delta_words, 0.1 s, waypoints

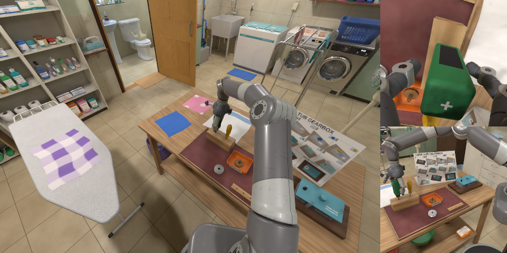R 183 715 722, 0 100 0, 49 0 87, 69, tips 0 -48 176, 30 125 157, 0 45 178, -30 125 157. Base. Camera 1680, 0 72 70, 100 0 0

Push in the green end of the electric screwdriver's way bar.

R down 26 near 1 ccw 1 close 1t500500500i500500500m500500500r500500500 B501500500
